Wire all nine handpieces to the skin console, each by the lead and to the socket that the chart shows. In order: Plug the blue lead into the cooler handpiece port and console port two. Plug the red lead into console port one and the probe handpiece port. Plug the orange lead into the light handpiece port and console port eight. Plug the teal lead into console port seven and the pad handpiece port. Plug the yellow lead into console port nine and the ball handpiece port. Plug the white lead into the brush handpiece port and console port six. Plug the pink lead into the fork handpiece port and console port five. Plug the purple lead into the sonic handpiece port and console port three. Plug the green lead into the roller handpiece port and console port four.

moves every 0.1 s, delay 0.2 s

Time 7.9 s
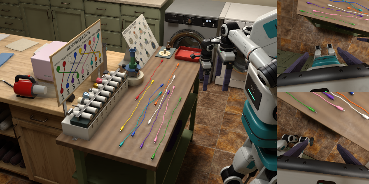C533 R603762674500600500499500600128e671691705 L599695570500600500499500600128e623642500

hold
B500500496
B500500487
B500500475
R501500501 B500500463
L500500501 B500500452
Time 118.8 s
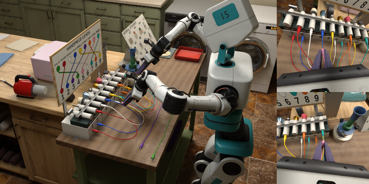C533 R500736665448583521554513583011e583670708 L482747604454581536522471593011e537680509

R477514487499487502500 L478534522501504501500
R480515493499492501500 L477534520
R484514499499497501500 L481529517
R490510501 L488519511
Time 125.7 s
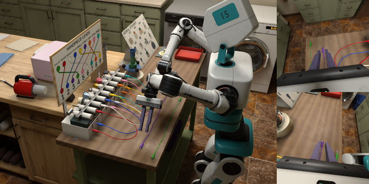C533 R549762671519582555595500468021e569672692 L507760556480582446406500534021e534672526

hold
hold
hold
hold
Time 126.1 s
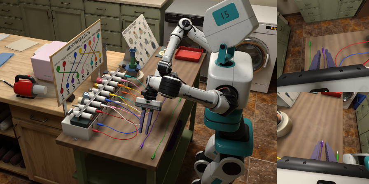C533 R549763672519582554595500468021e569673693 L506761556481582446406500534021e533673526

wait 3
R501508504500501500500 L498509492
R502518507 L496518485
R502523506 L496525487e494519491
R501523504 L497528492499501500500e492523494
R500519502 L498524495e493518498
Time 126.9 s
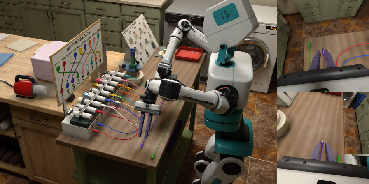C533 R549769674519582554594500467021e568675694 L505767552481582446406500534021e533675524

R500514500 L499517498e495515498
R500507500 L500509500
R500502500
hold
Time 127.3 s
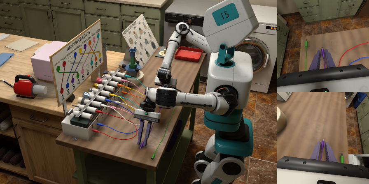C533 R550776674519582554594500467021e566680693 L505776550480582445406500534021e530683522

R500500500500500501479 L500500500501500500479
L500500500
L500500500500500500500
hold
hold
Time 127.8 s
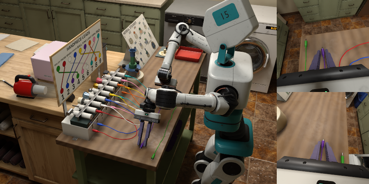C533 R549776674519582554594501467019e566680693 L505776550480582446406500534021e529684522

hold
hold
hold
R499488499 L499486501
R497477498500499500500 L498472503500502500500
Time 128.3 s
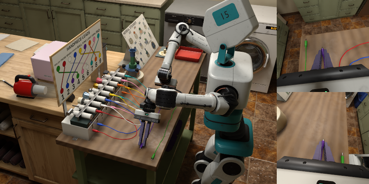C533 R549776674519582554594501467011e566680693 L505776550480582446406500534011e529684522

R490472498499494500500 L491469507502509501500
R483473499499488501500 L483473511503515502500
R478477500500484502500 L479477513503517501500
R477480499500484502500 L480479513503518501500
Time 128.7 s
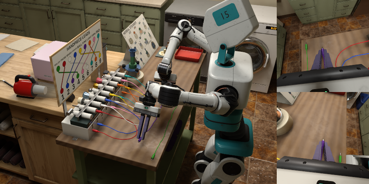C533 R546767674514583554596501473011e568676694 L502765552474583450410498543011e532679519

R476481497500484501500 L480479514504518502500
R476481495499484501500e506489498 L482479513504518502500
R476482493499483502500 L483479513504518502500
R476481491499483503500 L484479513504518502500
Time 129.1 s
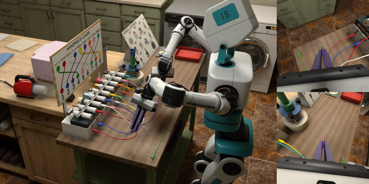C533 R536758673499583556600503498011e571671694 L493756558461584464425494566011e536676514

R476481490500484502500 L485481512504518502500
R476481489500484502500 L486481511504518502500e511498484
R476482487499484502500 L486483509503518502500
R476482485499484502500 L487484508503518502500
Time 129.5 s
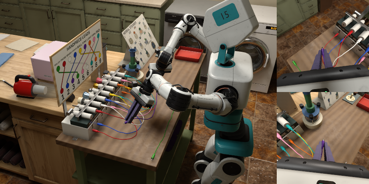C533 R525749669482583552597506524011e574667694 L486747564451585481447487584011e540675507

R475482483499484502500 L487488507504518502500
R475482481499484502500 L487491506504518502500
R474484479499483502500 L487497506504518502500
R473486477499483502500 L487501507504518501500
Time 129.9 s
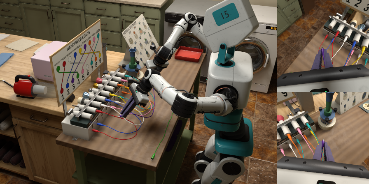C533 R514741662468583545588509547011e575665693 L480740568446584501472481594011e545677499

R471489475499484502500 L488506510504518501500
R470492474499484502500 L489510514504518502500
R470497475499484502500 L490512517504518502500
R470502475499483502500 L492513520504518502500
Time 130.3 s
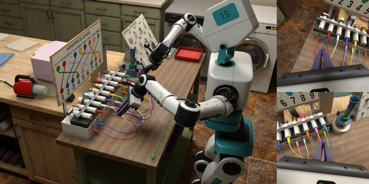C533 R501735651456583534573511567011e573665690 L475742572447582521500476597011e547683493

R471506476499483502500e491509492 L493515523504518502500
R472509477499484502500 L492519525504516502500e491507507
R474511478499484502500 L485528524502511501500
R475513481499485502500 L478535522501506501500
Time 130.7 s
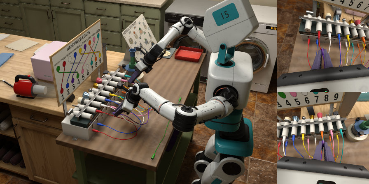C533 R488736641447582521554513583011e569669687 L471748581454579539527470592011e545688492

R476516488499489502500 L477536520
R479517494499494501500 L479531518
R487513498 L486521513
R493507500 L492512507
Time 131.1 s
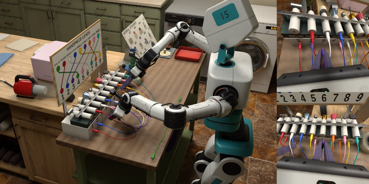C533 R477743634442581509536515592011e564675684 L462763591456578544534469589011e537693501

R497503501500500501500 L496505503
R498502501 L498502502
hold
R500500500
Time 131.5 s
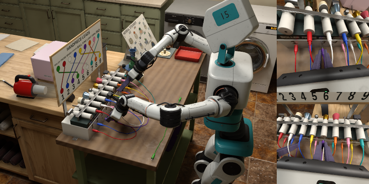C533 R474746634442581508535516592011e562679683 L459768594456578544534469589011e533695507

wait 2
R497500500 L498501501
R494500500 L495501502500500499500
R493500501 L494500503
R493499503 L493499503
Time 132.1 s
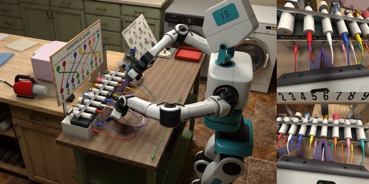C533 R473746634442581509535516592011e562679683 L458768594456578544534469589011e533696507

R494499503 L494499503
R494499502 L493500502
R491498503 L491499502
R489498504 L489498503
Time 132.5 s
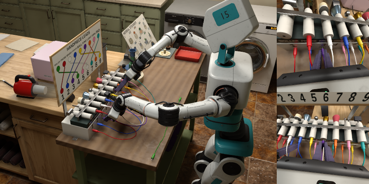C533 R471746635442581508535516592011e561680682 L456768595457579544534469589011e531696510

R487497505 L487498503
R486497505 L485498504
R487498505501500503500
hold
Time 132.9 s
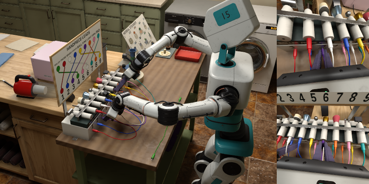C533 R470746635444582508536515592011e561681681 L454768596459580544534469589011e530697512

R495499502 L494499501
R500501500 L499500500e503496495
L500500499e502495497
R500501500
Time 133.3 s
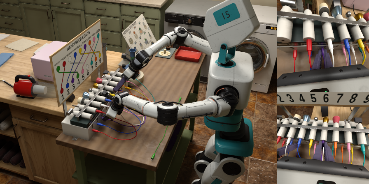C533 R469746635443582509535515592011e561681681 L454768596458580544534469589011e530697512

hold
L499500500
R500501500500500500510 L499500500500500501510
hold
L499500500500500500500
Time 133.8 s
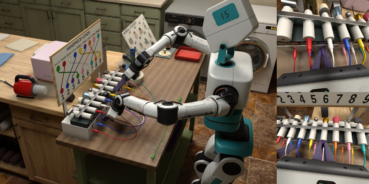C533 R469746635442581509535515592011e561681682 L454768596457579544534469589011e530696511

hold
R501498500 L502499499
R507489499 L507490494
R514479498 L512479488
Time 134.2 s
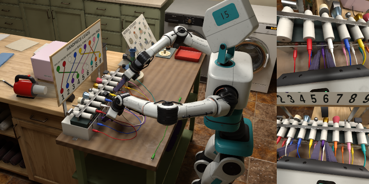C533 R469746635442581509535515592021e561681682 L454768596457579544534469589021e531696511

R522470496 L518467482
R528465497500501499500 L522461479
R531466501500504499500 L524460478
R532471506500509499500 L524461477500499499500
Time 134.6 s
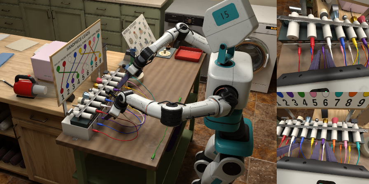C533 R475738634442581509535516592021e564675684 L459759591456578544534469589021e535692504

R531479512501513498500 L519467474498494499500
R529486515501516498500e512481497 L513474471497488498500e518487486
R530491516501517498500 L510481470497484498500
R532493515501517498500 L510485470496482498500
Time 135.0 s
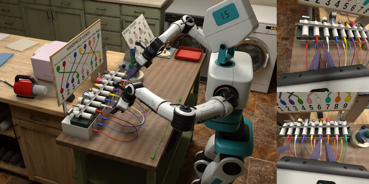C533 R489725636444581516546515588021e571666687 L468742580454579542531470590021e545688493

R534496513501517498500 L512488471496482498500
R536500511501517497500 L514489473496482498500
R536505509501517497500 L517491476496482498500
R536509507501517498500 L520493479496483498500
